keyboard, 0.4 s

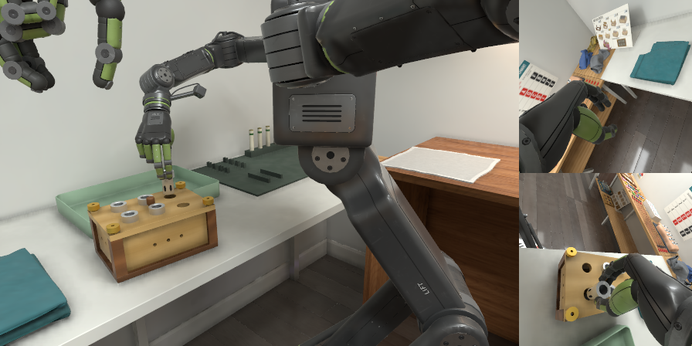R -224 263 835, 0 100 0, 10 0 -100, 27, tips 15 24 124, 24 66 125, 6 66 125, -10 43 56, -22 42 51. L -160 15 332, -1 100 0, 99 1 12, 34, tips 15 -22 125, 24 -71 125, 6 -71 125, -10 -40 66, -21 -39 59. Base. Camera 1192, -1 31 95, 100 3 0

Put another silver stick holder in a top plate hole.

R> d2 f4 s1 x15 L> x1
